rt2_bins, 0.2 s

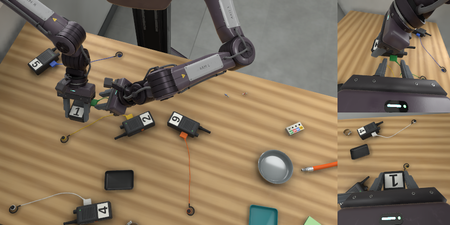R 547 -120 122, 57 -3 -82, -6 -100 0, 55. L 490 -48 144, -5 -77 -64, -100 6 0, 37. Base. Camera 929 260 1127, -40 -7 -91, -17 99 0

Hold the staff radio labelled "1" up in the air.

0 128 128 128 128 128 128 151 128 126 127 128 128 128 169 128 128 128
